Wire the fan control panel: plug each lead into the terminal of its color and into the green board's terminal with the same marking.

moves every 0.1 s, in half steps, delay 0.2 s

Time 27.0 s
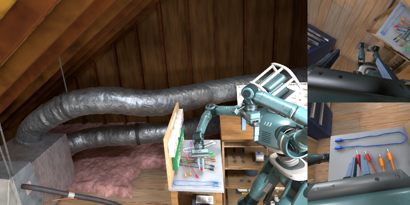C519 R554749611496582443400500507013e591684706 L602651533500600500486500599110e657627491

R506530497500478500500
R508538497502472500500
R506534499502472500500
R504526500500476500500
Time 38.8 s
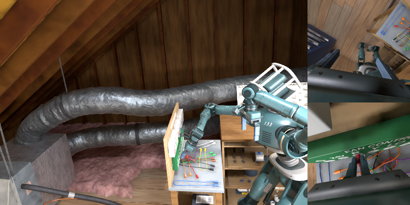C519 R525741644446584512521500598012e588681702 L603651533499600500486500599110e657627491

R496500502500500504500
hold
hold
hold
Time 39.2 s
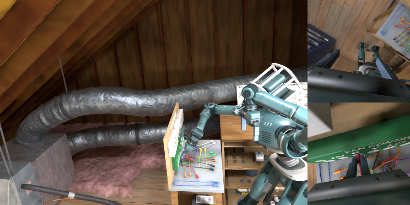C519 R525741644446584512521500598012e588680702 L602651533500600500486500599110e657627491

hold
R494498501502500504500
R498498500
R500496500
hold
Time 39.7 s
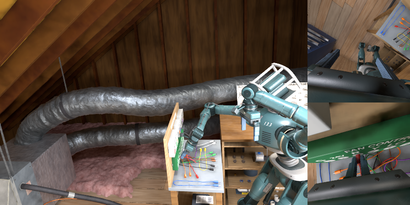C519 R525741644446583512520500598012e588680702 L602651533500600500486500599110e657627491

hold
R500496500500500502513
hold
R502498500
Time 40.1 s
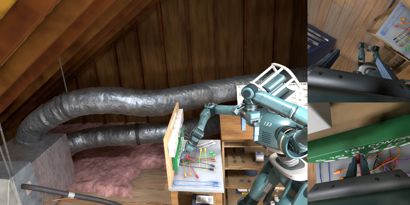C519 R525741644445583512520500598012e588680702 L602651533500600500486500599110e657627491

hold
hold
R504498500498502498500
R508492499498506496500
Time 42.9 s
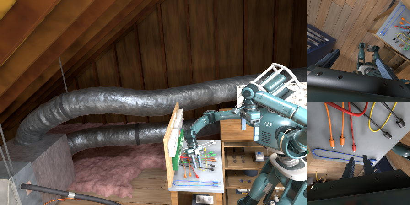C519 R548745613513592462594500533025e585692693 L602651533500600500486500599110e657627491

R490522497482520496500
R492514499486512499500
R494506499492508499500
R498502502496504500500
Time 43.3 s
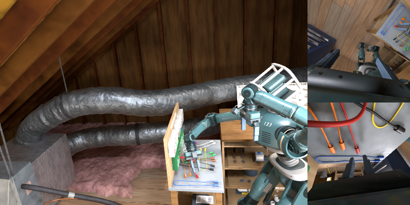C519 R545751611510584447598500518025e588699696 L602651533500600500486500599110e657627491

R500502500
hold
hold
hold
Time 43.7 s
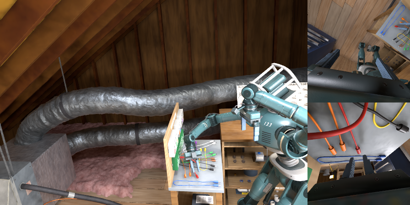C519 R545752611509582444599500515025e589701697 L602651533500600500486500599110e657627491

hold
R502512500
R504524500498498500500
R504530500
R502526500
R502524500
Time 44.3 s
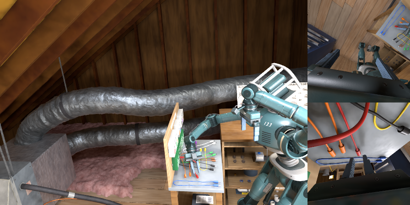C519 R545754611509582444599500516025e590702697 L602651533500600500486500599110e657627491

R500518500
R500512500e498496498
R500506500e498494500
hold
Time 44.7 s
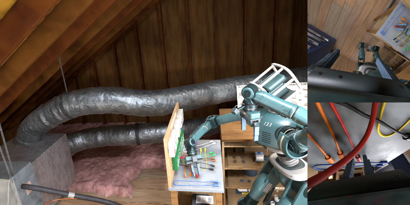C519 R546759611510582443599500516025e590704697 L602651533500600500486500599110e657627491

hold
hold
R498502500500500500475
hold
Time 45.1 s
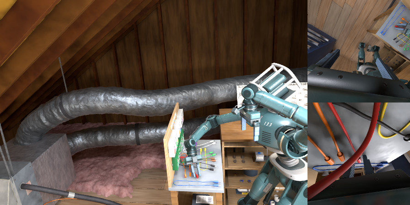C519 R546760611509582443599500516025e590704697 L602651533500600500486500599110e657627491

R500502500
hold
hold
hold
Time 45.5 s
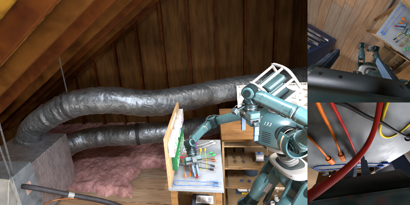C519 R545760611509582443599500516012e590704696 L602651533500600500486500599110e657627491

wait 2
R508492499502498500500
R516478498502494500500
R519462496502484500500
R521458494502474500500
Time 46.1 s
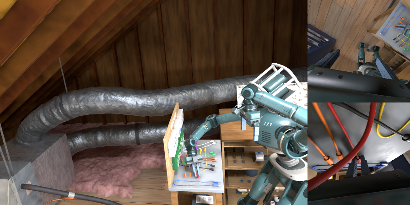C519 R547759611510582444599500517012e590703697 L602651533500600500486500599110e657627491

R523460492502468502500
R521464494502468502500
R519468496502474500500
R517470496502480500500
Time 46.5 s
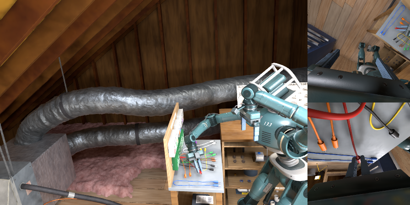C519 R551750610519583448593500536012e588700696 L602651533500600500486500599110e657627491

R517476496502474500500
R517478494504466502500
R519480492504462502500
R521480492504460502500
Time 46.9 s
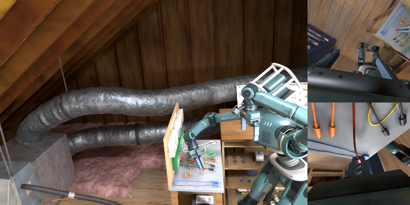C519 R555744609529584454584500554012e586697693 L602651533500600500486500599110e657627491

R519478492502462502500
R515476492502462504500
R509474493502462504500e484478464
R505474492502462502500e484472462
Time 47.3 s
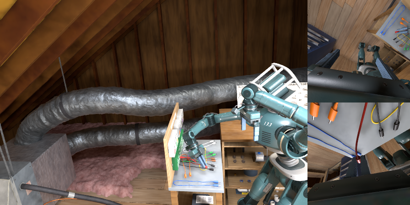C519 R559740608539586466565500576012e583695686 L602651533500600500486500599110e657627491

R503472492502462504500e484478458
R501472492502460504500e486478456
R497470494502460504500e488476457
R490470495502462504500
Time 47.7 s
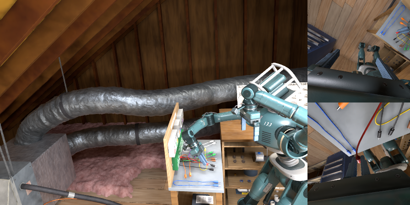C519 R560734606544587480541500591012e579690678 L602651533500600500486500599110e657627491

R488470495502462504500
R486470495500462502500e493468453
R487470493500462504500e495452455 Le498500500
R485472494500464504500e498448458 Le500500500
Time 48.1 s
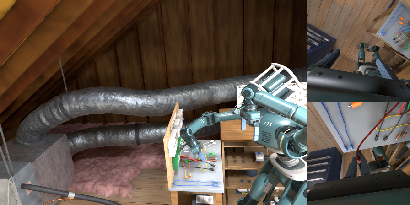C519 R557727605546589494512500599012e577685668 L602651533500600500486500599110e657627491

R490482497500478502500e499466472
R496494500500492500500
hold
hold
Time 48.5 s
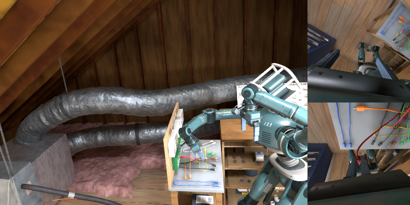C519 R555722604545589504491500600012e577676660 L602652532500600500486500599110e657627491

R500494498500494502500
R500488498500486502500e501482490
R500486496500474504500e502466480
R500486496500466504500e504464476
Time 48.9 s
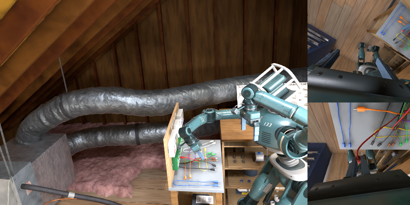C519 R555721604545589505488500599012e577675660 L602651533500600500486500599110e657627491

R500486496498462504500e504474478
R498486496498462504500e504474476
R498484496500462504500e507470475
R500482496500462504500e505472474
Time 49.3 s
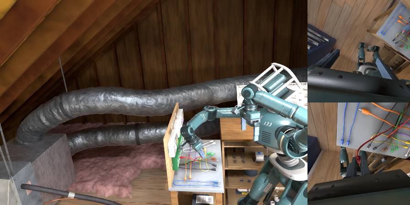C519 R555718603540590515463501593012e577669655 L602651533500600500486500599110e657627491

R501482494498462504500e506470479
R499482494498462502500e510470481
R499482494498462502500e508474481
R499482492498462502500e510472481
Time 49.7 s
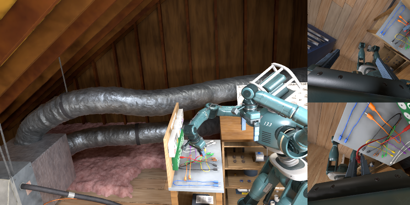C519 R555715602532591525438500579012e579663650 L602651533500600500486500599110e657627491

R499482492498462502500e510474483
R499480492498462502500
R497482494498462502500
R499482492500462502500e509480489
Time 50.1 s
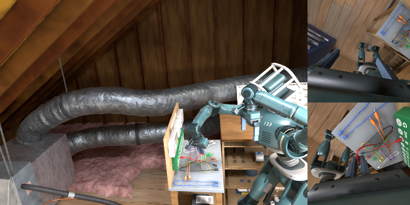C519 R554711601524592532419501558012e581657646 L602651533500600500486500599110e657627491

R499482492500462502500e514468485
R499482492500464502500e513472489
R499484492500464500500e509484495
R499486492500462500500e504488496
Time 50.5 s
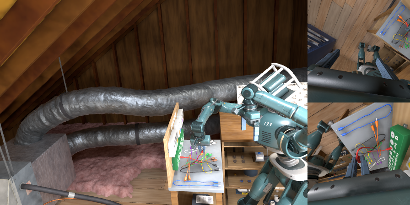C519 R554707599513592537405500532012e583652644 L602651533500600500486500599110e657627491

R499486492500462500500e504488498
R499488494500462500500e506488501
R499490494500462500500
R497490494502462502500
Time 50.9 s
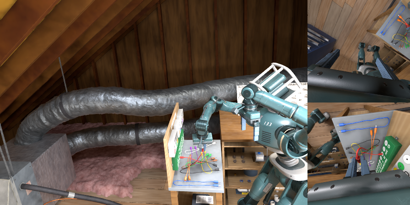C519 R554704598502592539400501504012e584649643 L602651533500600500486500599110e657627491

R494492495502462502500
R492496495502464500500
R486498499504464500500
R478500500504462502500
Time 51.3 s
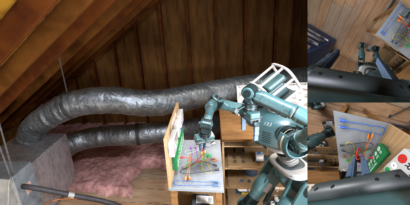C519 R553702596490591539403500476012e585647644 L602651533500600500486500599110e657627491

R472502503504462502500
R465504504504462502500e501494514
R461504508504462504500
R459504508504462504500
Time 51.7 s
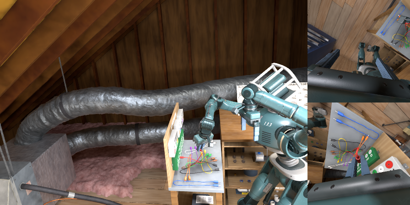C519 R547702597479590538414501449012e585647645 L602651533500600500486500599110e657627491

R455506507504462504500
R453506509503464506500
R455506509503462506500
R457506510503462506500
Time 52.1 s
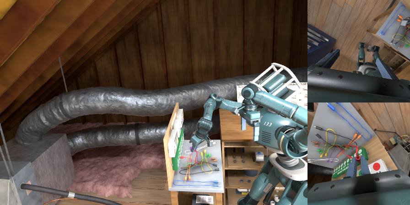C519 R538703598466588532432500427012e584647649 L602651533500600500486500599110e657627491

R459504508503462508500
R461504506503462508500
R467504507503464508500
R473502505503466508500
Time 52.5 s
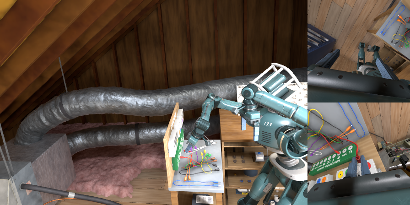C519 R529704600453585523456500410012e583648655 L602651533500600500486500599110e657627491

R481500504501472506500
R490500501500482504500
R496500500500492502500
R498500500500496500500
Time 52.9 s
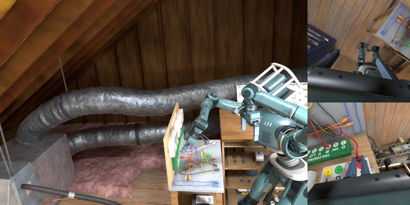C519 R524705601445583513478500403012e582649662 L602651533500600500486500599110e657627491

hold
hold
hold
R500500500
hold
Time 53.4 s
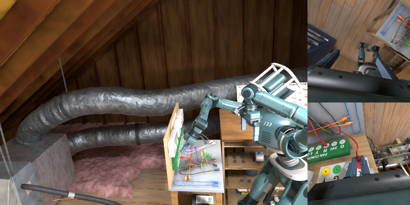C519 R523705601444582511480500402012e582649663 L602651533500600500486500599110e657627491

hold
R498500502
R496500504
R491500505
R489500505
R490500503
R488500503
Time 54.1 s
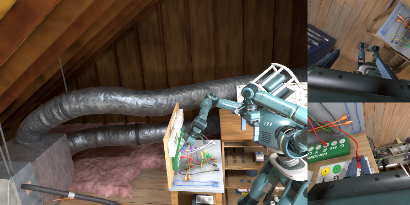C519 R522705602445582511480500402012e582649663 L602651533500600500486500599110e657627491

R488498501
R490498501
R490500503
R490500503
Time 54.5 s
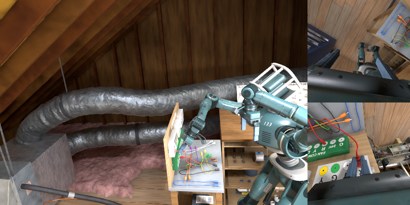C519 R519705602445582511480500402012e582650663 L602651533500600500486500599110e657627491

R488500503
R486500503
R484500502
R484500502
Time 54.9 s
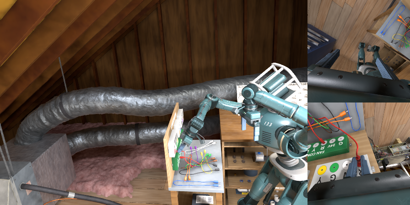C519 R518705603445583511480500402012e582651663 L602651533499600500486500599110e657627491

R479500504
R477500504
R473500505
R469500507
